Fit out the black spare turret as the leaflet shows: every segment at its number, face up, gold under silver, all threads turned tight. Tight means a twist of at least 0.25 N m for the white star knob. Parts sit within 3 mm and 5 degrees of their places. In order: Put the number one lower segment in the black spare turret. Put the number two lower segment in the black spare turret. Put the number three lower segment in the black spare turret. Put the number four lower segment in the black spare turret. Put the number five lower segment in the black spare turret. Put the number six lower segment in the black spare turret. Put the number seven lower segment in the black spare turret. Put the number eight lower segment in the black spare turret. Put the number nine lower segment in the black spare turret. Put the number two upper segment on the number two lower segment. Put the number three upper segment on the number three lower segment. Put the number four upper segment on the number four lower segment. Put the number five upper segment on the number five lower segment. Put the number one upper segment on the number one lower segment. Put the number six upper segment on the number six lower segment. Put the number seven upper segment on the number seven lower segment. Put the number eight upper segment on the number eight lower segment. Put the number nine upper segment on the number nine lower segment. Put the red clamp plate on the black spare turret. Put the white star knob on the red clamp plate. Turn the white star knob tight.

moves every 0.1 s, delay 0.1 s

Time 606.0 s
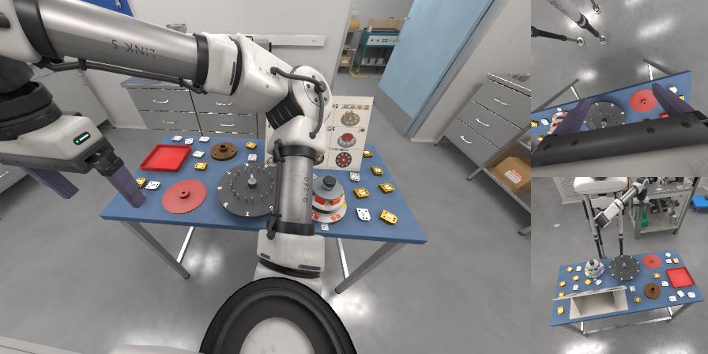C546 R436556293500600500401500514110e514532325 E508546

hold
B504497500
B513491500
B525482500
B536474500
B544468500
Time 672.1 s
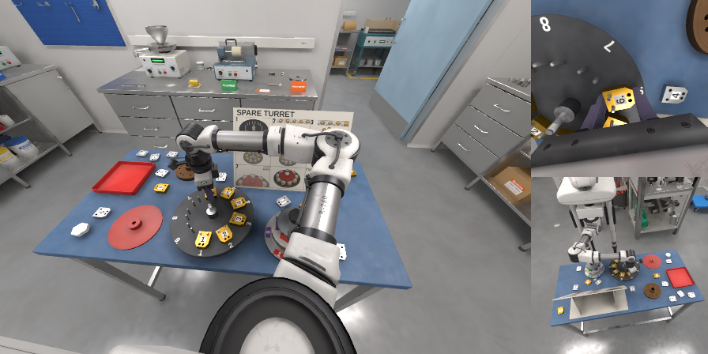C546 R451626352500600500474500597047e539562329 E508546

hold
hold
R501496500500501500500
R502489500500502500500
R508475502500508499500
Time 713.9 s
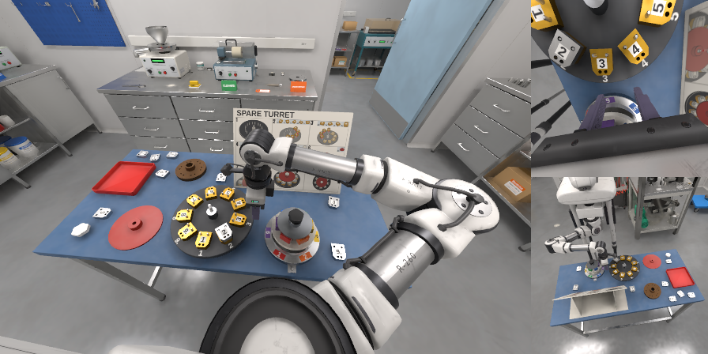C546 R498616334496600500522501598050e582565290 E508546

R552500542501543502500
R554500538502543501500e509502480
R557500533502544500500e509500479
R561501524502544500500
R564504513503543500500
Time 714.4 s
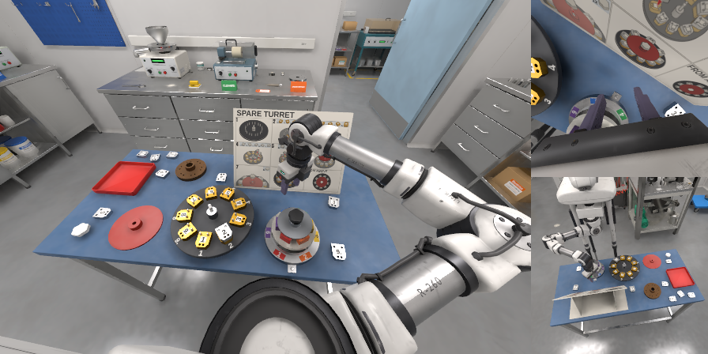C546 R527616354495600506586501551050e588565277 E508546

R565510501503543500500
R561518492503541500500
R551525487503535499500
R538526486502527499500
R525520489501517499500
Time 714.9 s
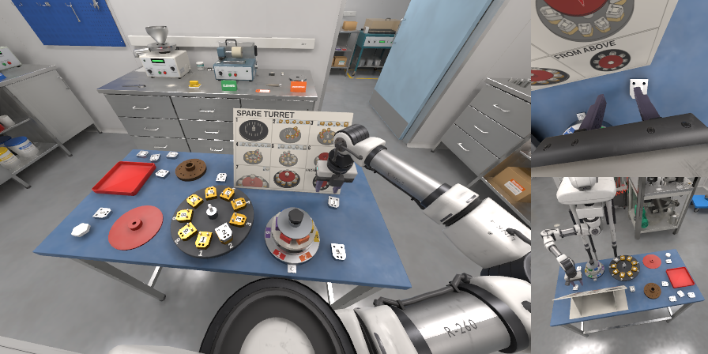C546 R558625352502599513598500482050e592568259 E508546

R513512493500509500500
R505505497500504500500
hold
hold
R500505501
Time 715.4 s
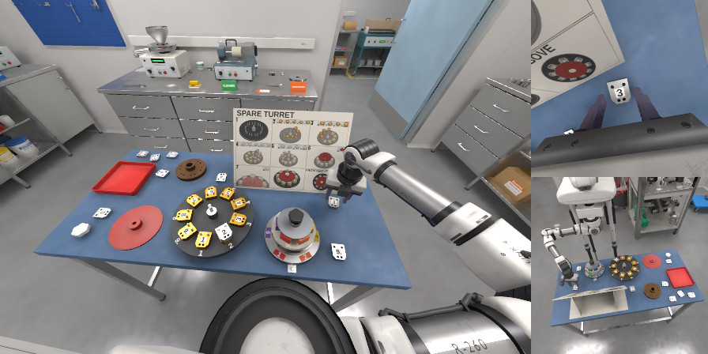C546 R564629349504599513595500470050e593569256 E508546

R500510501500499500500
R500514501
R500514501
R499510500
R500506500500500500478
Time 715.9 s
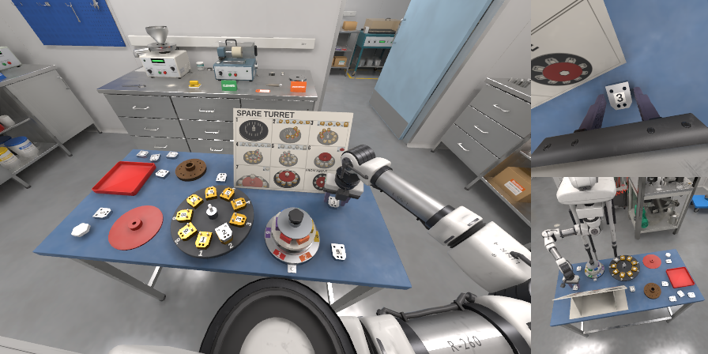C546 R564635350504599513596500471050e593572257 E508546

R500503500
R500501500
hold
hold
hold
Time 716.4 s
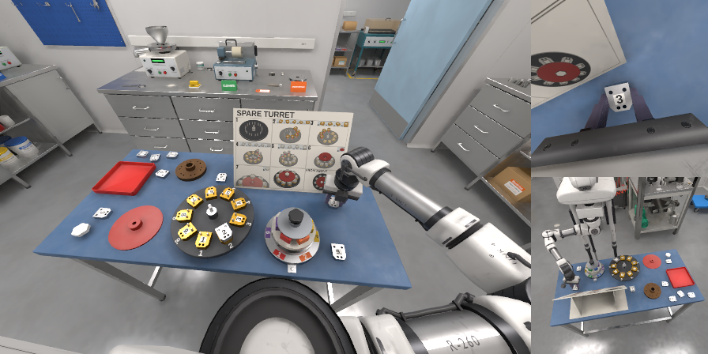C546 R564636350504599513596500470038e593572257 E508546

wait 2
R500495500
R499490500501499500500e500498498
R493480498501496499500e500495498
R485471495500492500500e499489500
R471461491500484500500
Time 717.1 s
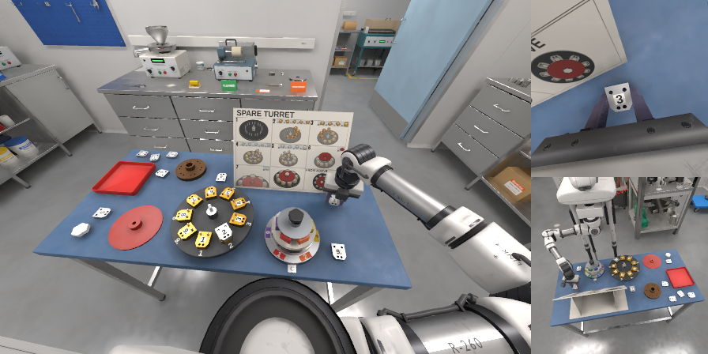C546 R561630349504599514597500474038e593570256 E508546

R457456488500476500500
R443457484500470500500
R435463481500465500500
R432473480500463500500
R431482480499463500500
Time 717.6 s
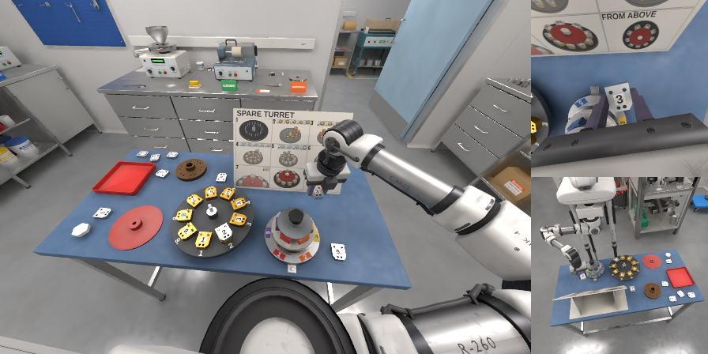C546 R535610341497599515597499524038e591560262 E508546

R430491480499462500500
R431497480499462500500
R431502480500462501500
R433507480500463501500e479507554
R440515482500467501500
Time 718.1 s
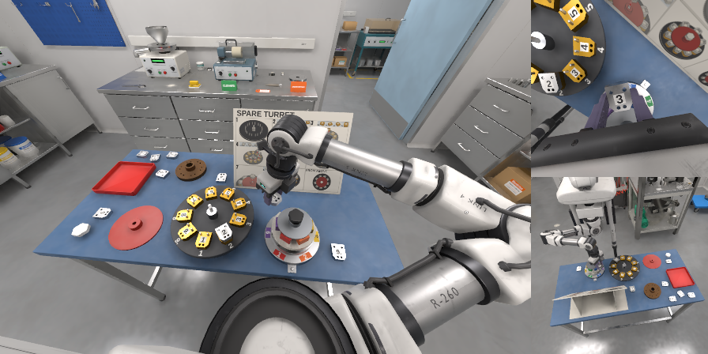C546 R499607330490599509560499580038e583560286 E508546

R449522485499473501500
R464521489499481501500
R478516493500488500500
R490508497
R497502499500498500500
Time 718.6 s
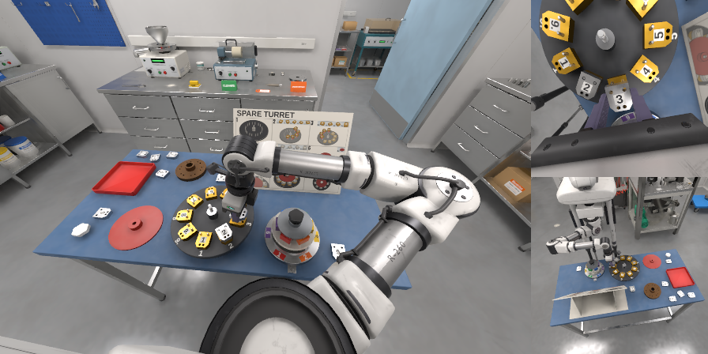C546 R478616324487599504526500597038e574563302 E508546

hold
hold
hold
R500502501
R500504502
R500505502
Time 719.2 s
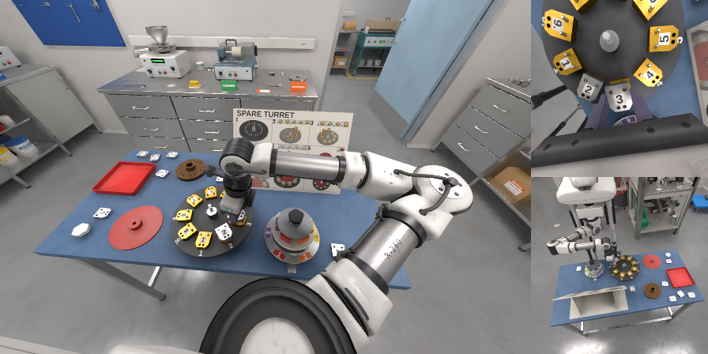C546 R478617324487599504525500597038e574564302 E508546

R500505502
R500505501
R500505500
R500505500
R500505500
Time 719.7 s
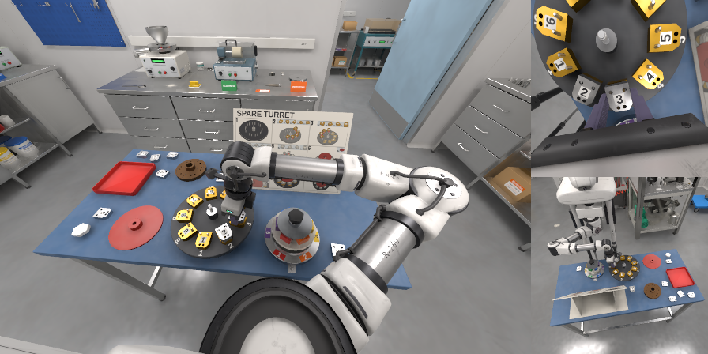C546 R478620325487599504525500597038e574565302 E508546

R500505500
R500505500
R500505500
R500503500
R500500500
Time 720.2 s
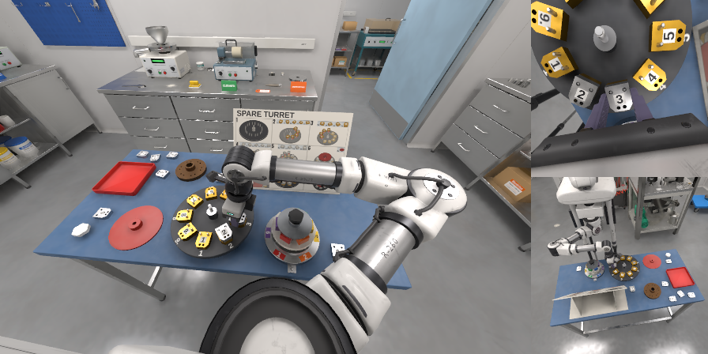C546 R478622325487599503525500597038e574566302 E508546

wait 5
R500500500500500500512
hold
hold
hold
hold
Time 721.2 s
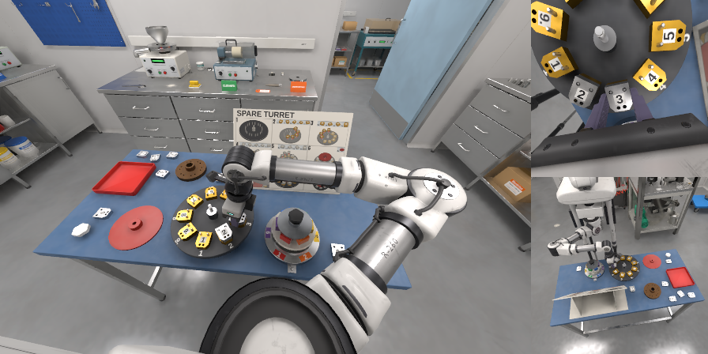C546 R478622325487599503525500597041e574566302 E508546

hold
R500499500
R500493501
R501486504
R502479513499499500500
R502476524499498499508
